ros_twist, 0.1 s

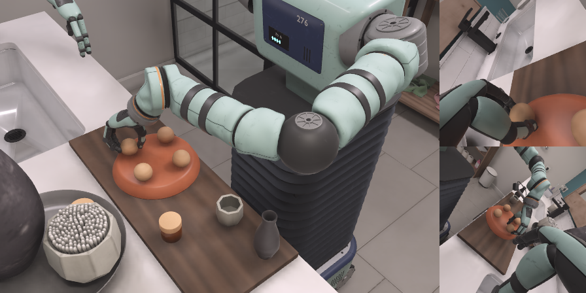R 481 -297 197, 0 0 -100, 7 100 0, 81, tips 13 -10 103, 18 89 104, 3 90 105. L 507 -57 63, 1 0 -100, -64 77 -1, 27, tips 26 -18 104, 15 -62 105, 2 -54 103. Base. Camera 771 604 696, -45 -58 -68, -79 61 0

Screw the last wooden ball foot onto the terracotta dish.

right_twist: {linear: {x: 0.000, y: -0.005, z: -0.001}, angular: {x: 0.00, y: 0.00, z: 0.00}}
right_gripper: {position: 0.081}
right_thumb: {thumb_x: 0.000, thumb_y: 0.000, thumb_z: 0.000}
right_index: {index_x: 0.000, index_y: 0.000, index_z: 0.000}
right_middle: {middle_x: 0.000, middle_y: 0.000, middle_z: 0.000}
left_twist: {linear: {x: -0.005, y: -0.013, z: 0.021}, angular: {x: 0.01, y: 0.00, z: 0.14}}
left_gripper: {position: 0.029}
left_thumb: {thumb_x: -0.002, thumb_y: 0.013, thumb_z: 0.001}
left_index: {index_x: -0.003, index_y: -0.014, index_z: -0.001}
left_middle: {middle_x: -0.004, middle_y: -0.018, middle_z: -0.002}
cmd_vel: {linear: {x: 0.000, y: 0.000}, angular: {z: 0.00}}
